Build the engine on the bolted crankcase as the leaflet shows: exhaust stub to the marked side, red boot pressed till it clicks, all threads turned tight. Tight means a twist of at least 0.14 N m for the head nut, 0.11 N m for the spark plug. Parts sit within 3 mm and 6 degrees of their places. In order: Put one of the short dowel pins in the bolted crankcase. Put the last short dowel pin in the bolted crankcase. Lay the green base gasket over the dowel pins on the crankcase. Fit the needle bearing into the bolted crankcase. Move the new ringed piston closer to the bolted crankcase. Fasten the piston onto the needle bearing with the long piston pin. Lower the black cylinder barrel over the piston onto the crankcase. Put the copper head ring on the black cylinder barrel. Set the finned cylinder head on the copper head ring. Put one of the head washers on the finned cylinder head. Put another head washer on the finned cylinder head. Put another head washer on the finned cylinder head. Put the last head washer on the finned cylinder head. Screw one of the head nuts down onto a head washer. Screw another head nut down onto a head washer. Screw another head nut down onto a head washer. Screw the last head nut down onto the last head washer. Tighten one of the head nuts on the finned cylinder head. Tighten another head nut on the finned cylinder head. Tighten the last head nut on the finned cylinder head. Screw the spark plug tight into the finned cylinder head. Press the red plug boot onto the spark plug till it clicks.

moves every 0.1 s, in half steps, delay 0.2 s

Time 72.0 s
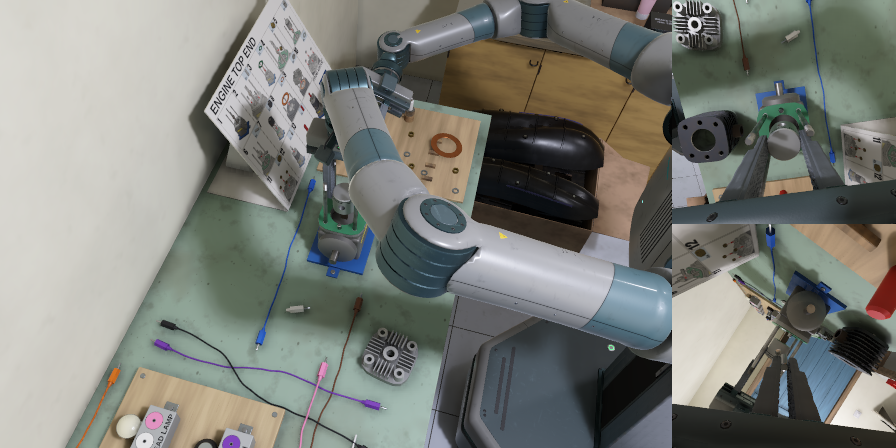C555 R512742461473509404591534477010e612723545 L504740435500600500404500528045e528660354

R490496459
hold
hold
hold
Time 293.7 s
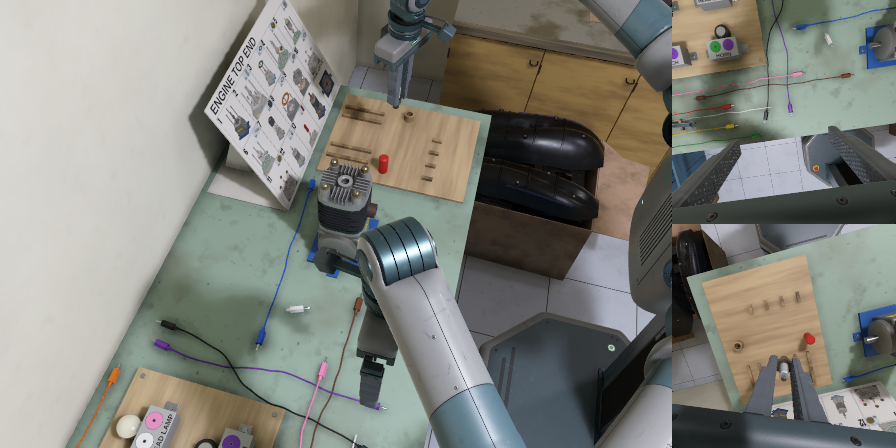C555 R530733492500600500448500415020e601668540 L516712341500600500528500596128e555669269

R440438362500410500500
R440446359499410501500
R438454357499410501500
R438464357499412501500
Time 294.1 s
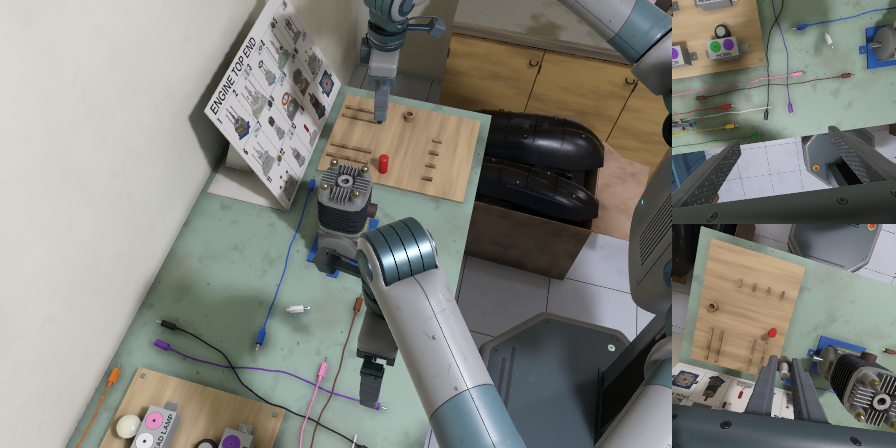C555 R520722469501600500497500400020e585662523 L516712341500600500528500596128e555669269

R438476360500418500500e423494367
R444490372500432503500e431504376
R453504391500450503500e446510393
R469518424500470503500e461520425
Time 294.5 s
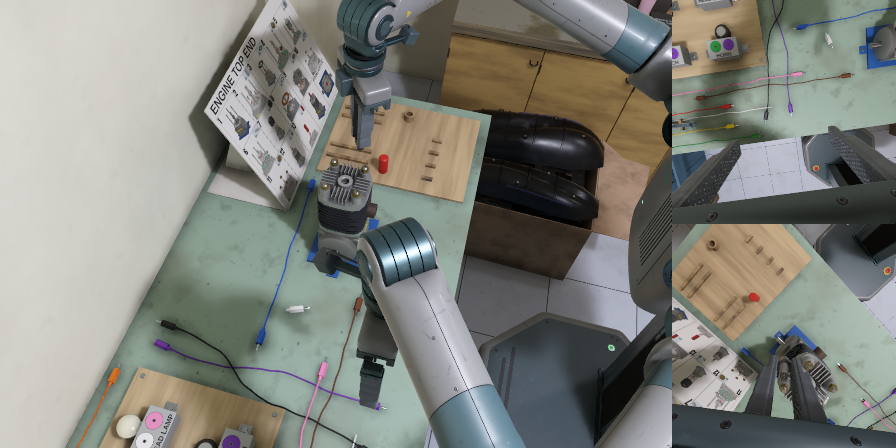C555 R510718448501600500539500408020e575661507 L516712341500600500528500596128e555669269

R480522455e477514452
R491518480e487514476
Re494508489
hold
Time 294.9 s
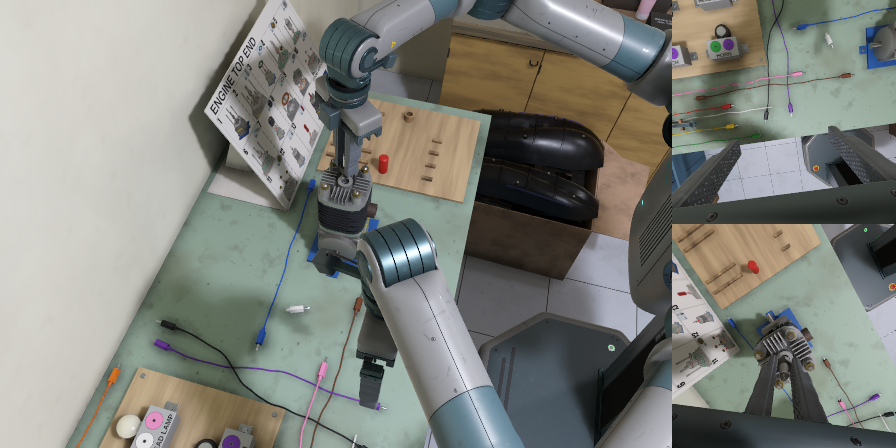C555 R504721435500600501555500416020e567663492 L516712341500600500528500596128e555669269

hold
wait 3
R504498504
hold
hold
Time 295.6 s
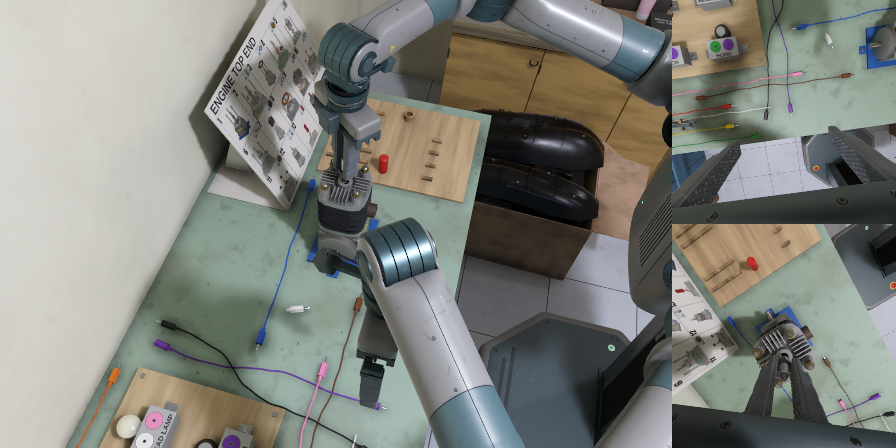C555 R504721435500600500555500416020e567663492 L516712341500600500528500596128e555669269

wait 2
R504502501
R504506501
R504512501
R504514501
